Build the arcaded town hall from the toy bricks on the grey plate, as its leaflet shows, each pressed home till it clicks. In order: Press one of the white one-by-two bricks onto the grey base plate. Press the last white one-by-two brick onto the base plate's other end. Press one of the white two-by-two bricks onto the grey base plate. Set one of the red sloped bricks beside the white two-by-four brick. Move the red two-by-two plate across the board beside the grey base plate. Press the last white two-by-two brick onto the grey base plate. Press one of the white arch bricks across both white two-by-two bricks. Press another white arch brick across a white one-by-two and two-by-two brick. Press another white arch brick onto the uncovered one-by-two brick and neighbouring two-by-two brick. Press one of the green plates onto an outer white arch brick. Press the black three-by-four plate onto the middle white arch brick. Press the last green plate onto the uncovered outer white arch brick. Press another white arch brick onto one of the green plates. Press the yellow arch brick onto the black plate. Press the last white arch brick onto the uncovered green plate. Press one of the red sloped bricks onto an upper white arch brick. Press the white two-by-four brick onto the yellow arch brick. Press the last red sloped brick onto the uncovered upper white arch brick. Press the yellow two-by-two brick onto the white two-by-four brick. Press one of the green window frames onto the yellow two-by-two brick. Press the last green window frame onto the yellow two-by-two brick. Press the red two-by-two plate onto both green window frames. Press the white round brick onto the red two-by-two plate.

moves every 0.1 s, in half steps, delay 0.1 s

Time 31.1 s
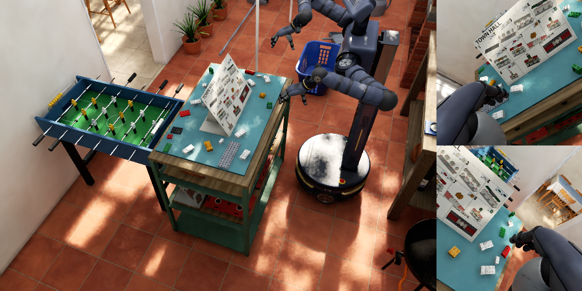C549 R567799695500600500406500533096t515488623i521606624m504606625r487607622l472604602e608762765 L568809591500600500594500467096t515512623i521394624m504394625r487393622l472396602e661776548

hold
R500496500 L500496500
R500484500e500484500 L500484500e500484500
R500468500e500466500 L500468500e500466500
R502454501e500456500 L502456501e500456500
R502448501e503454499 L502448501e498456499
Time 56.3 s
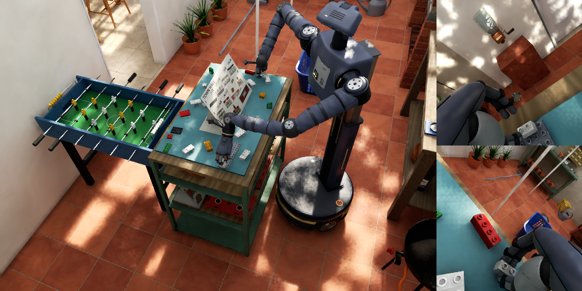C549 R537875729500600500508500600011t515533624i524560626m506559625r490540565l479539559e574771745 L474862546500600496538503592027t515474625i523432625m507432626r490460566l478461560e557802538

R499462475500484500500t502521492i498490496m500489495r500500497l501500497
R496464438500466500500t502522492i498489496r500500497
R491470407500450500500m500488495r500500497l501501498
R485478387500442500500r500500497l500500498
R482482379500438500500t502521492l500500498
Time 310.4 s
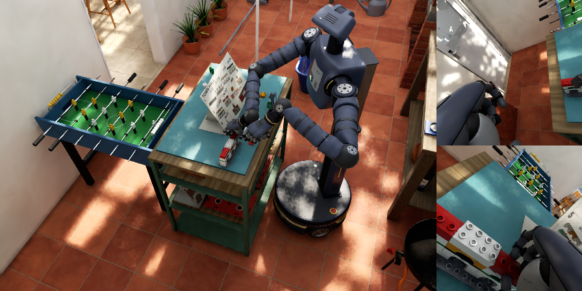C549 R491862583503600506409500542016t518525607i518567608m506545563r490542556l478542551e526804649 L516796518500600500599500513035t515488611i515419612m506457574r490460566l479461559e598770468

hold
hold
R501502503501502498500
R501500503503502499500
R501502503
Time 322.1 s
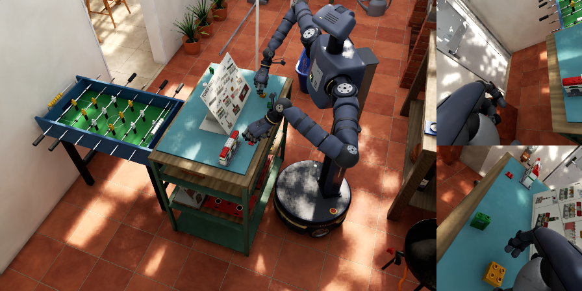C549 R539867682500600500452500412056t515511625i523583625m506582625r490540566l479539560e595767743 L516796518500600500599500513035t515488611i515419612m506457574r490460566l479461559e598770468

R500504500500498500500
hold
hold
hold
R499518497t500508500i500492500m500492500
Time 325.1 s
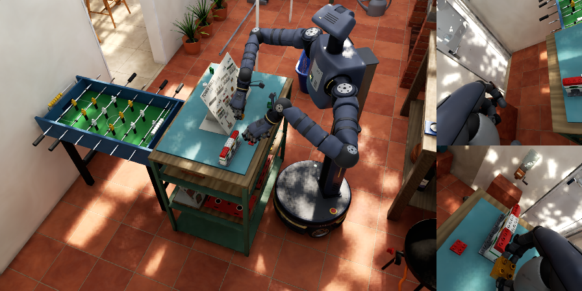C549 R500843602500600500456500410026t515526624i524567625m506567625r490543556l478542551e531785704 L516796518500600500599500513035t515488611i515419612m506457574r490460566l479461559e598770468

R445498387500498500500e455504385
R446504390e466506384
R453514404e479512395
R463524425e490512418
R480534459
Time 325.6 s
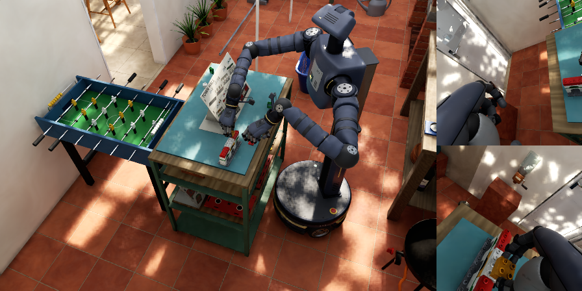C549 R486844573501600501456501410026t515526624i524567625m506567625r490543556l478542551e520787673 L515796518500600500599500513035t515488611i515419612m506457574r490460566l479461559e598770468

R492538489
R498528504
R500510504
hold
hold
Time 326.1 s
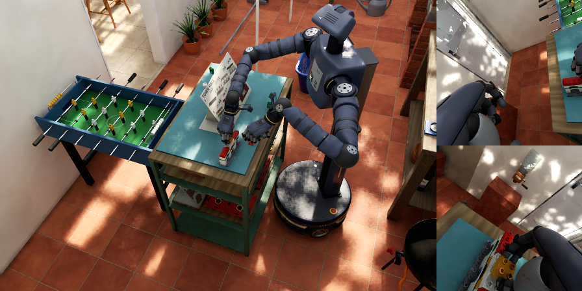C549 R484850570500600500456500410026t515526624i524567625m506567625r490543556l478542551e520790666 L516796518500600500599500513035t515488611i515419612m506457574r490460566l479461559e598770468

R500502500498498499500
R499506502498496499500
R501508503498498499500
R502508501
R500506500
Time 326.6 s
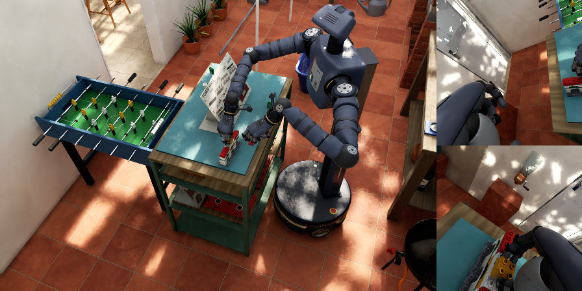C549 R484851570501600499458499409026t515526624i524567625m506567625r490543556l478542551e520791667 L516796518500600500599500513035t515488611i515419612m506457574r490460566l479461559e598770468

hold
hold
hold
R499510502
R501518503
R500524504
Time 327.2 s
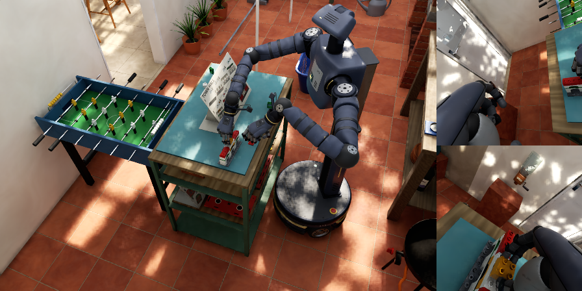C549 R484852570501600499458499409026t515526624i524567625m506567625r490543556l478542551e521792667 L516796518500600500599500513035t515488611i515419612m506457574r490460566l479461559e598770468

R499528506
R499526506
hold
hold
R499514502t502524492i498488496m500487495
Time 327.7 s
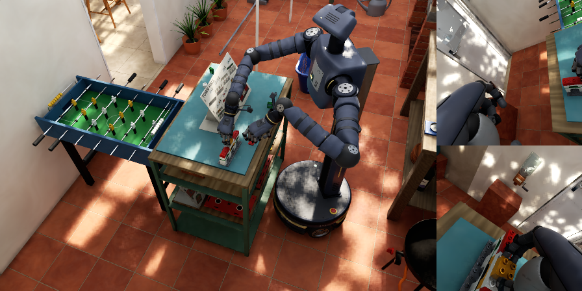C549 R484853570500600498458498409025t515526624i524567625m506567625r490543556l478542551e521793667 L516796518500600500599500513035t515488611i515419612m506457574r490460566l479461559e598770468

R500502500t501508498i499496499m500496499
R500500500501500498500t500499500i500501500m500501500
Rt500498500i500502500m499502500
R501500503t500498500i500504500m500503500
R501498503t500497500i500504500m500504500
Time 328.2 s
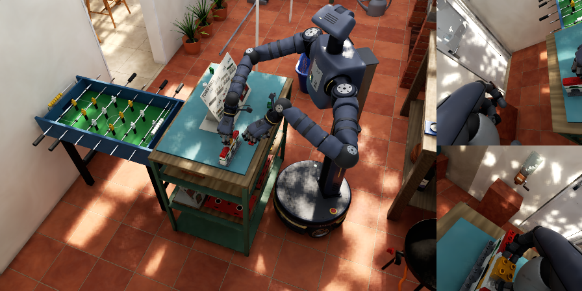C549 R484852570501600499458499409030t515523624i524569625m506569625r490543556l478542551e521792667 L515796518500600500599500513035t515488611i515419612m506457574r490460566l479461559e598770468

R500488500t500493500i500508500m500509500r500498503l500499504
R500478500t500494500i500505500m500507500r500496505l500499503
R500466500m500504500r500499505l501498506
R500458500t500499500r500499503l500500503
R500462500r500500502l500500503
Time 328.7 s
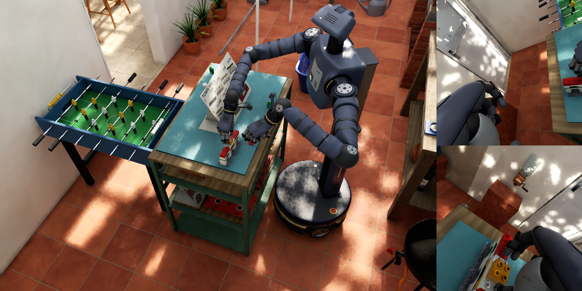C549 R484847570501600499458499409044t515517624i524576625m506577625r490541561l478540555e520790667 L515796518500600500599500513035t515488611i515419612m506457574r490460566l479461559e598770468

R500472500r500500502l500500502e496482500
R502486501r500500502e496484503
Rr500500502e499494502
R499500502r500500502l501500501
Rr500500502
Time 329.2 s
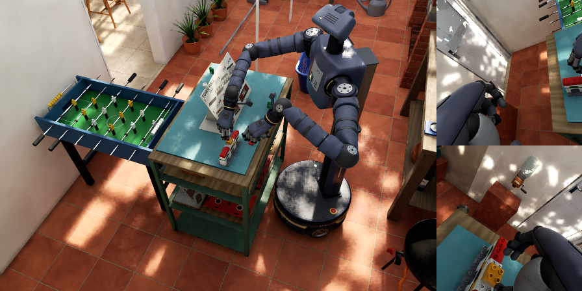C549 R484842570501600499458499409044t515517624i524576625m506577625r490540564l478540558e519786668 L515796518500600500599500513035t515488611i515419612m506457574r490460566l479461559e598770468

R501498503r500500502l501499501
R508490511t500505500i500498500m500498500r500500501
R517482524500498500500t500502500i500499500
R535484548500496500500t500504500i500498500m500498500
R552490571500494500500t500499500i500500501
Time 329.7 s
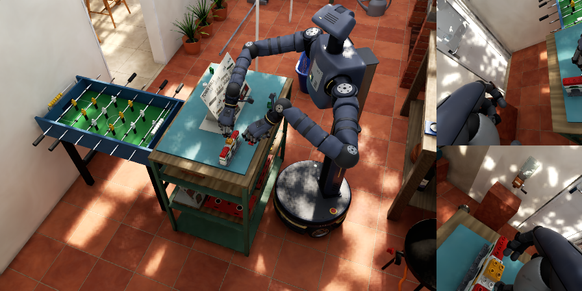C549 R487839574501600499459499409040t515520624i524575625m506575625r490540566l479539559e520785671 L515796518500600500599500513035t515488611i515419612m506457574r490460566l479461559e598770468

R567496592500494500500
R575500602500492500500e535494608
R578504606501492498500i500500499e545492610
R576508605503492499500e554492605
R577512603503492499500e563492601
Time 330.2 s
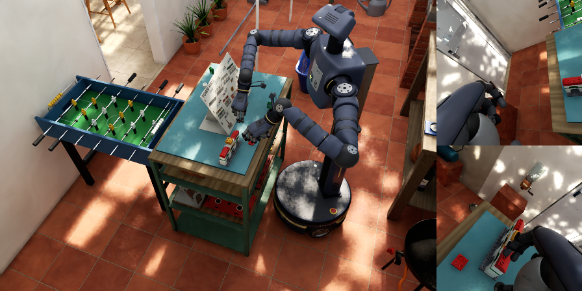C549 R506839600500600499465499407041t515519624i524574625m506574625r490540566l479539559e528784698 L516796518500600500599500513035t515488611i515419612m506457574r490460566l479461559e598770468

R577514603501492498500
R576518605501492498500
R576522605500492500500
R577528603501492498500
R576530601501492498500
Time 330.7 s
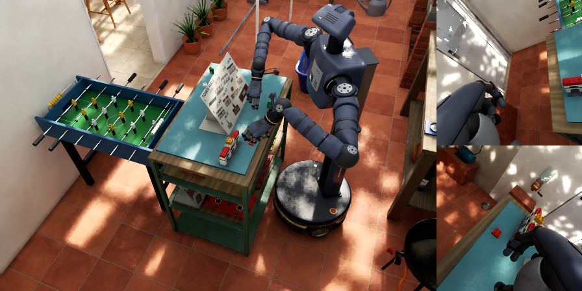C549 R527844628500600499471499404041t515519624i524575625m506574625r490540566l479539559e550782726 L516796518500600500599500513035t515488611i515419612m506457574r490460566l479461559e598770468

R573536599503492499500
R569544593503492499500
R560554579500494500500
R545558564500496500500
R526554539501496498500
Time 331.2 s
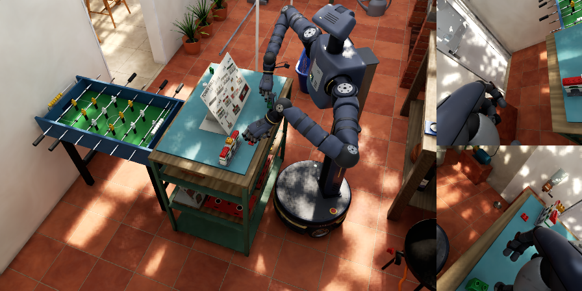C549 R546856653500600499477499403041t515519624i524575625m506574625r490540566l479539559e579774741 L516796518500600500599500513035t515488611i515419612m506457574r490460566l479461559e598770468

R510544516501496498500
R503524504
R500508500
hold
hold
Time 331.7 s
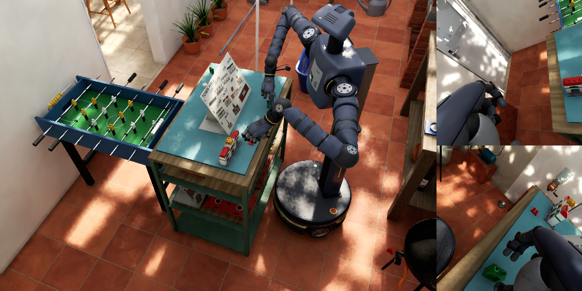C549 R548863656500600500480500402041t515519624i524575625m506574625r490540566l479539559e581775741 L515796518500600500599500513035t515488611i515419612m506457574r490460566l479461559e598770468

R500516500t500504500i500497500m500496500
R498532499t500512500i500489500m500488500
R499532497m500488500
R498520499t500511500i500489500m500488500
R502508501t500509500i500491500m500495500
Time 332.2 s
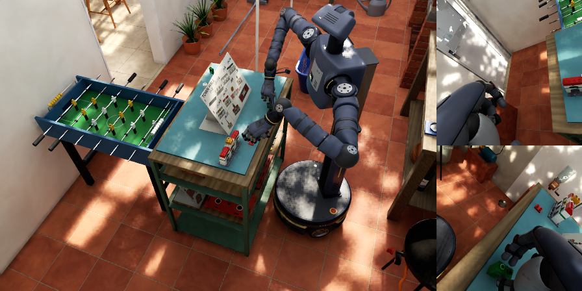C549 R548869656500600500480500402020t515529624i524565625m506563625r490540566l479539559e579777740 L515796518500600500599500513035t515488611i515419612m506457574r490460566l479461559e598770468

R502502501t500503500i500496500m500495500
Rt500499500i499500500m500499500
Rt501510496i499496498m500493497r500500499l500500499
Rt502522492i498491497m499490495r500500497l500500498
R500498500t503526490i498488496m499488494l501500497
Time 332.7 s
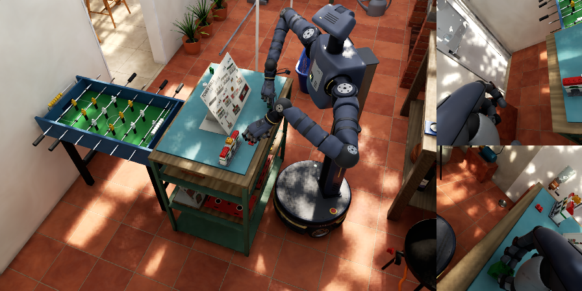C549 R548870656500600500479500402012t515533624i523560625m506559625r490540565l479539559e578778740 L516796518500600500599500513035t515488611i515419612m506457574r490460566l479461559e598770468

R500482500500502500500m499488494r500500497
R496464498500508500500i498487495m500487494r500500497l501501497
R481444484500520500500t502523491i499487495
R464430468500534500500t502522491i499488495m499488494r500500497l500500498
R444432449500544500500i499489496r500500497l500500498
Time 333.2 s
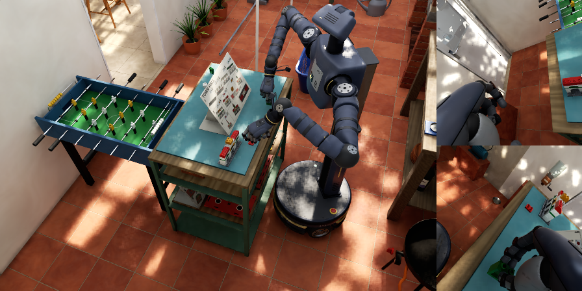C549 R545860654500600500469500405010t515534624i523559625m507559625r490540561l479540555e580775741 L516796518500600500599500513035t515488611i515419612m506457574r490460566l479461559e598770468

R430440433500550500500t502520492i498491497m498489495l500500498e430524475
R420446422500554500500r500501498l500501498
R415452418500556500500t502520493
R415458413500556500500
R414462410500556500500i499489496r499501499l500501499e376540401
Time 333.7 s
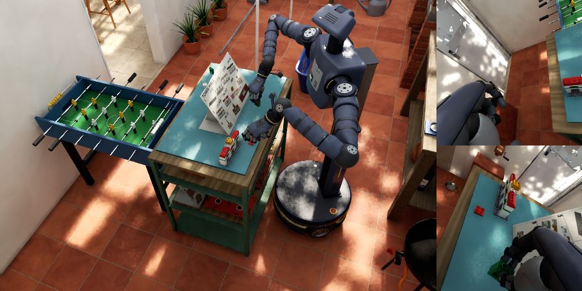C549 R524845634500600500428500430010t515534624i523560625m505559625r491541558l479540552e561782732 L515796518500600500599500513035t515488611i515419612m506457574r490460566l479461559e598770468

R418466408500556500500e382532384
R419468406500556500500e395524372
R420470402500556500500i498491497m500490496r500501499l500501499e409518361
R421474400500556500500t501520493e425512356
R426478400500556500500r500501499e441504350
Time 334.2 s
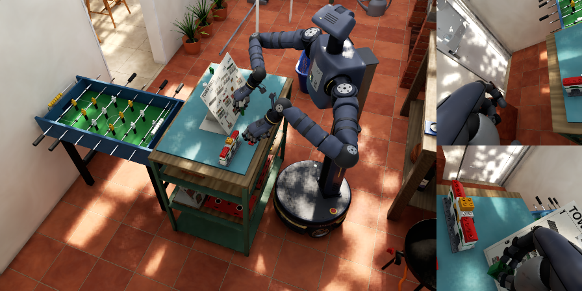C549 R501836609501600500403501476010t515534624i524560625m505559625r490542556l478542551e530790700 L515796518500600500599500513035t515488611i515419612m506457574r490460566l479461559e597770468

R429480398502556501500t501519493
R434484391502556501500
R443488387499554502500t502518494m500490495r500501500
R464508399500548500500e506490352
R485532420500542500500e514484378
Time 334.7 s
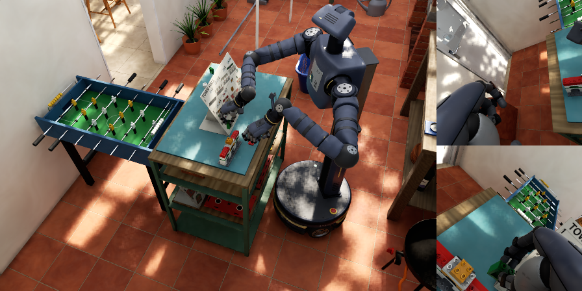C549 R484831579500600500404500528010t515534624i523560625m506559626r490543556l478542551e520790657 L515796518500600500599500513035t515488611i515419612m506457574r490460566l479461559e598770468

R497542454499526502500e511486426
R500544487499510502500e505492476
R498530504e500498496
R497512505e499500502
hold
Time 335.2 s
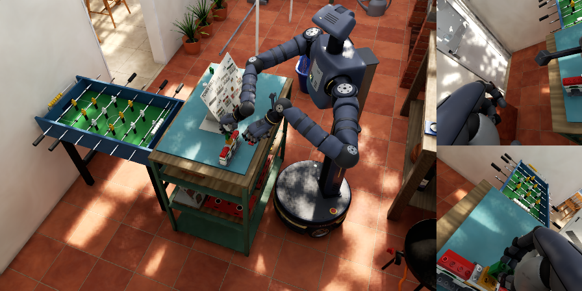C549 R482840571500600500410500543011t515533624i523559625m506558625r490543556l478542550e522787639 L516796518500600500599500513035t515488611i515419612m506457574r490460566l479461559e598770468

Rt501518494m500491496
R503500499
Ri499492497
R499500502500498500500m499491496
R497502501498494504500
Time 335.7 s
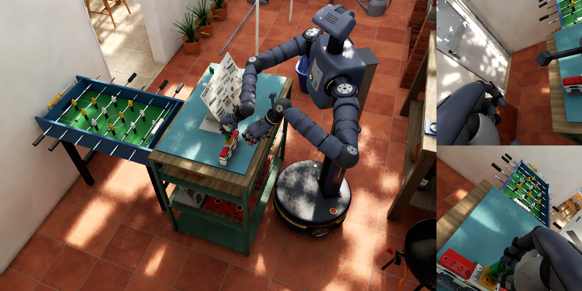C549 R483840571500600500410500543011t515533624i523559625m507559625r490543556l478542550e522787639 L516796518500600500599500513035t515488611i515419612m506457574r490460566l479461559e598770468

R500504500497490505500
R500504500
R500504500
R500506500
R500508500
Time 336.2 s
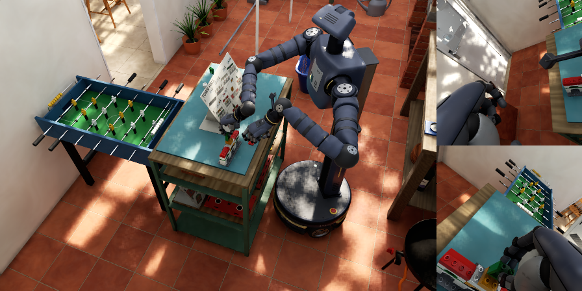C549 R482841571498600499408498539011t515533624i523559625m507559625r490543556l478542550e522788641 L516796518500600500599500513035t515488611i515419612m506457574r490460566l479461559e598770468

hold
hold
R502504501
R500508500
R499510502
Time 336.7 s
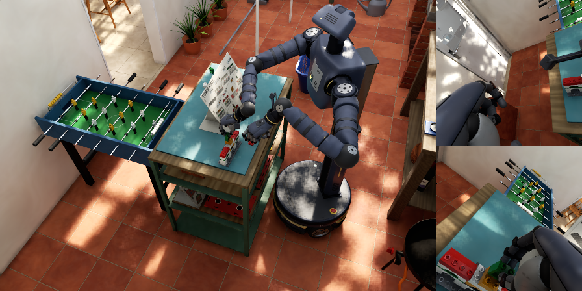C549 R482842571497600499408498539011t515533624i523559625m507558625r490543556l478542550e522788641 L516796518500600500599500513035t515488611i515419612m506457574r490460566l479461559e598770468

R501512503497500501500
hold
hold
R500504500t501514495i499494498m499493497
R500500500t500505499i500498499m500498499
Rt500499500i500501500m500501500
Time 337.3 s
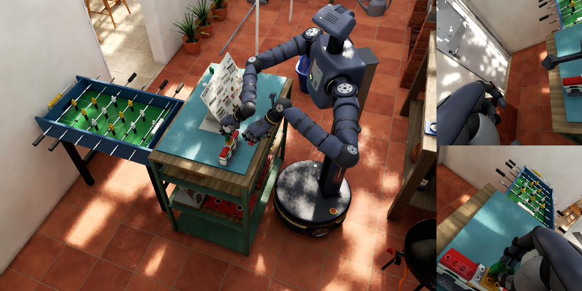C549 R482843571497600497408498539011t515533624i523559625m507559625r490543556l478542550e522789642 L516796518500600500599500513035t515488611i515419612m506457574r490460566l479461559e598770468

Rt500498500i500502500m500502500
R502500501t500497500i500503500m500503500
R502496501t500496500i500504500m500504500
R499484502t500494500i500506500m500507500r500498503l500498504
R499466502r500499503l500499503
